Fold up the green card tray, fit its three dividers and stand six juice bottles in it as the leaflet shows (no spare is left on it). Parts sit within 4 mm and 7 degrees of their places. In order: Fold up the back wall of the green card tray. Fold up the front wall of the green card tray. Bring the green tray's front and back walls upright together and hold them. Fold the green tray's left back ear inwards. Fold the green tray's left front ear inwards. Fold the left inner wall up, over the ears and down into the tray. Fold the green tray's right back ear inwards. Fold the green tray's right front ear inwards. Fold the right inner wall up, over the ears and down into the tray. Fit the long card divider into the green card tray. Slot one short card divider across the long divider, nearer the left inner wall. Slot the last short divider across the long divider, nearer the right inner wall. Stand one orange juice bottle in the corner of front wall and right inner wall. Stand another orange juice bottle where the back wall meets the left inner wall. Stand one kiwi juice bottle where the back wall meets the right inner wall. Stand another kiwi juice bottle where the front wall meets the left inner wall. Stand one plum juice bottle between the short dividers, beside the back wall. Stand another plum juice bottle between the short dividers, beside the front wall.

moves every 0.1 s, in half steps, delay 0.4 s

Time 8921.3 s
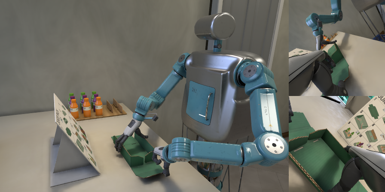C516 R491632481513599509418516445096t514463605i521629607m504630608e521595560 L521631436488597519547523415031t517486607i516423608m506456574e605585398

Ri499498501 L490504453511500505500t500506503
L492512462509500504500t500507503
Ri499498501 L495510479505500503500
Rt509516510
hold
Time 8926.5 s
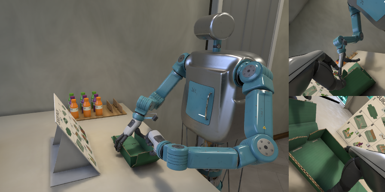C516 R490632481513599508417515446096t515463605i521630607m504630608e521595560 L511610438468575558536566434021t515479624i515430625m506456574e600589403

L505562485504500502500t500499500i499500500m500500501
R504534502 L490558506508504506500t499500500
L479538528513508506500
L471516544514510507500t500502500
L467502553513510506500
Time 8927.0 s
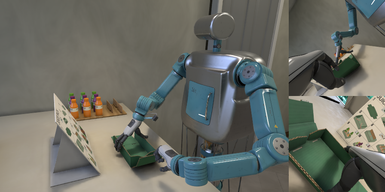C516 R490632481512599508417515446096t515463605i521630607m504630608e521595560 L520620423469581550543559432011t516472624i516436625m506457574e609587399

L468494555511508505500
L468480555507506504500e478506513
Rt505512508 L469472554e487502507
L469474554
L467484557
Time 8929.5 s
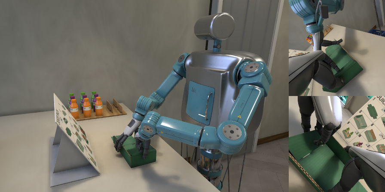C516 R490632481513599509417515446096t515463605i522630607m504630608e521595560 L503627455501600497545497411013t516474624i515437625m506456567e577580407

Rt506513508 L496506500489500495500t501500500
Ri500498501 Lm500500502
Lt500500499
L499502497t499500500m500500502
hold
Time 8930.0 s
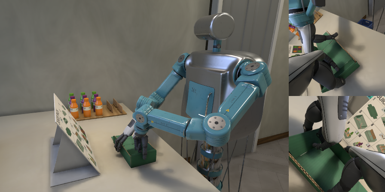C516 R490632481513599509417515446096t515463605i521630607m504630608e521595560 L502629455513595473543470415015t515475625i516434625m507457570e567576413

hold
L499504497t500497499i500502499
L501504494t501493499i501506499m500500499
L502504492i501507499
Lm500500498
Rt507513508i500500501 L501504494i500508498
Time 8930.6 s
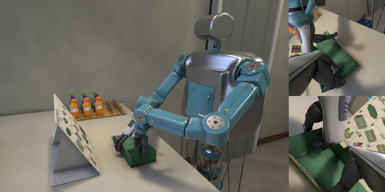C516 R490632481513599509417515446096t515463605i521629607m504630608e521595560 L502629455514595473543469415015t515476624i516434625m507457573e566576413

L502504492t500497499
L503504490
Ri500499501 L502504487
Ri500498501 L501504489t500499500
Li502509498
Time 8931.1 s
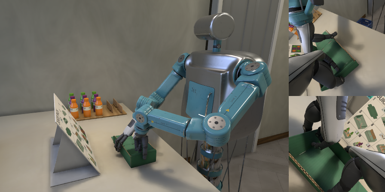C516 R490632481513599509417515446096t515463605i521629607m504630608e521595560 L503629454513595473543470415010t516471624i516435626m507457571e567576412

Lt500498500i501508498
Rt506513508
hold
Rt505513508
Lt500499500
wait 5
Ri499499500
hold
Rt504513508
hold
hold
hold
L499502493
Ri500500501 L499500493
hold
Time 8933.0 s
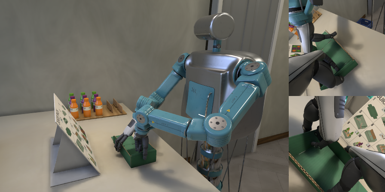C516 R490632481513599509417515446096t515463605i521629607m504630608e521595560 L503629453513595473543470415008t515468624i515434626m507457571e567576412

hold
hold
hold
Ri500498501
L499502493
hold
hold
Rt505513508 L499498493
L499496493
L499496493
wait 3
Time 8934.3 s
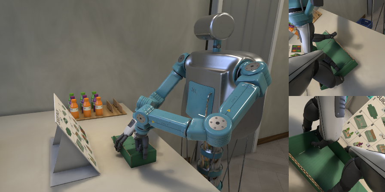C516 R490632481513599508417515446096t515463605i521629607m504630608e521595560 L504629453513595473543470415008t515468624i515434626m507457571e567576412

hold
hold
Ri501499501
hold
Ri500500501
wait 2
Rt506513508i500498501 L499502493505500503500
L500504491514500507500m500500499
L500506491523500512500
Ri499498501 L501506489529500513500
L503508490530500515500m500500499
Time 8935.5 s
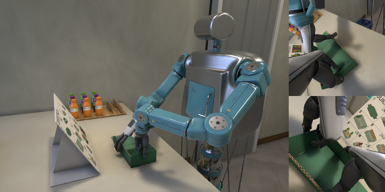C516 R490632481513599508417515446096t515463605i522631607m504630608e521595560 L504628453513595473543470415007t515468623i515434625m507457571e567576411

L501508489529500514500
Rt505513508 L501510489520500510500m500500498
L500512491511500505500
Ri500500501 L499518493
L500522496
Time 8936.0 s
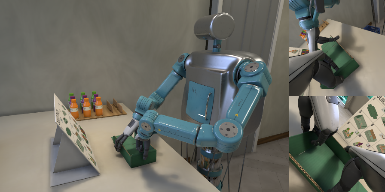C516 R490632481513599508417515446096t515463605i521629607m504630608e521595560 L504629453504600493545492411006t515468623i515436625m507457570e576580407

L501528494
L502534492t501497499i501505499m499500500
L502538492i501506499
Ri499497501 L503542490t500493498i501508498m500500501
R504534502t505512508 L504540488500498496500i501508498m500500502
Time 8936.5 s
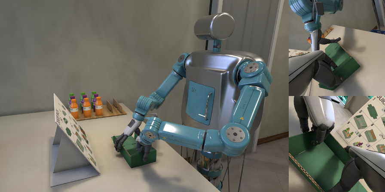C516 R490632481513599508417515446096t515463605i521631607m504630608e521595560 L503630453498600503545504411006t515468623i515438624m507456566e580582406

Lm500501502
Lm500501502
hold
hold
Ri500499501 L507540486
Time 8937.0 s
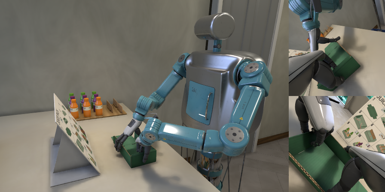C516 R490632481512599508417515446096t515463605i521630607m504630608e521595560 L503632454496600503545504411008t515470624i516441624m507454561e579583407

L507544486502500496500
L507546486
L507550486
hold
hold
hold
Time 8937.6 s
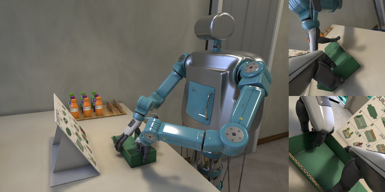C516 R490632481512599508417515446096t515463605i521630607m504630608e521595560 L503632454496600502545504411008t515472624i516442624m507454560e579583408

Rt504511507 L508542484t501482495i502511496m500501505
L508534484t502475492i503517493
Ri500499502 L507528486t502474491i503518492
L506524487t502474491i503519492
L506524487t503473490i504519491
Lt503472490i504520491
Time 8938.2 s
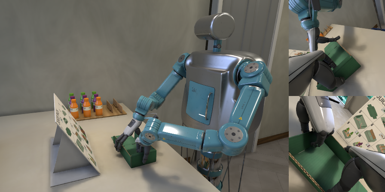C516 R490632481512599508417515446096t515463605i521630607m504630608e521595560 L503632454496600502545503411009t515472624i516443623m507455559e579583408

Lt503472489i504521490m500501503
Ri500497501
hold
hold
Ri500498501 L505524489
hold
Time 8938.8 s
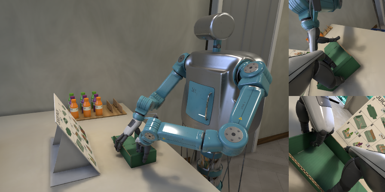C516 R490632481512599508417515446096t515463605i521630607m504630608e521596560 L503632454497600502545503411007t515471624i517444623m507454560e579583408

Ri500499501
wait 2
L505516489505498498500
Ri500499501 L505508489509498500500
L505502489511500501500
L505498489513500502500
Rt503511508 L504498488516500504500
L501500489517500506500t503470489i504524489
L501500489519498507500
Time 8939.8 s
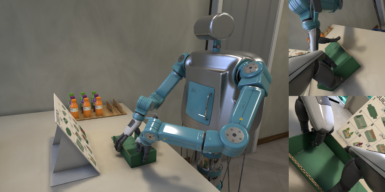C516 R490632481513599508417515446096t515463605i521629607m504630608e521596560 L503632454497600503545504411007t515470624i517444624m507454561e580583407

Rt503511507i499500500 L501500489516498508500
L500502491
hold
Rt502511507
hold
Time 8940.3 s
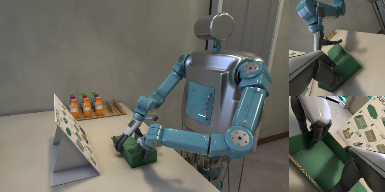C516 R490632481512599508417515446096t516463605i522629607m504630608e521596560 L504631453492598516544517412006t515470624i516444624m507453562e583585406

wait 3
L499508493
L499514493
L501520494
Ri500499501 L502524492503498499500
L502530492
L503536490
L504540491504498497500
L504544491
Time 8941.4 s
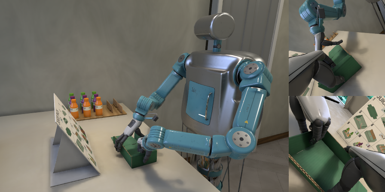C516 R490632481512599508417515446096t515463605i521630607m504630608e521595560 L504631453490598517544520412006t515470625i516445624m507453562e585586406

L505546489
hold
hold
Ri499498501
hold
hold
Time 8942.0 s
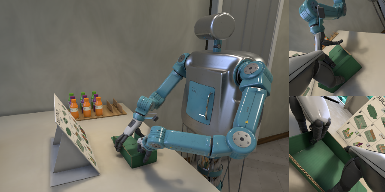C516 R491632481512599508417515446096t515463605i521630607m504630608e521595560 L503631453489598517544520413006t516471625i516445624m507454561e585586407

L505532489
L505520489506498496500
Ri500499501 L505510489509498500500
L505500489511500501500
L505498489517500506500
L503498490524498510500
L501498489529498514500e525514504
L501498489529500514500
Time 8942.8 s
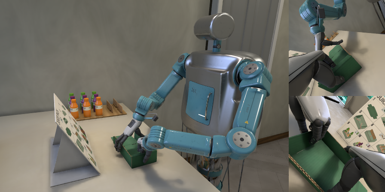C516 R490632481513599508417515446096t515463605i521629607m504630608e521596560 L504631453489598518545521413006t515470625i516445624m507453562e585586406

L500500491530500515500
L500498491530498515500
L499498493530498515500
L498498495529500514500
L497498496526500511500t504471488i505526486
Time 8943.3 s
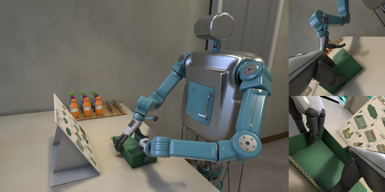C516 R490632481512599508417515446096t515463605i521629607m504630608e521596560 L504630452482592535542539418006t515470624i516444625m507454563e590589407

Ri501500500 L496498498522500509500
L496502500514500507500t504473489i505527486
Rt502511508 L496508503
L496514503
L496520503
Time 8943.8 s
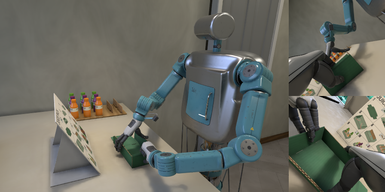C516 R491632481512599508417515446096t515463605i521629607m504630608e521596560 L505630452471579554537561430005t515469624i516442625m507455563e593594412

Ri500499501 L497524505
L497530505
Rt502511507 L497530505504502500500t503473489
hold
hold
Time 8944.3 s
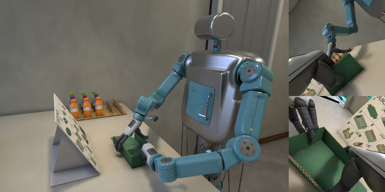C516 R491632481512599508417515447096t515463605i522630607m504630608e521595560 L505631451469576558535565433005t515468623i517440625m507455563e592595414

L496528507502500496500t502480493i503522491m500500499
R503534504 L496526507500500496500t501493498i501508498m500500499
Ri499498501 L496524509498502495500t500501500i499500500m500500501
R503534504 L496522509496502494500t500502500i499499500m500501501
R504534502 L496522509495502493500t500502500i500499500
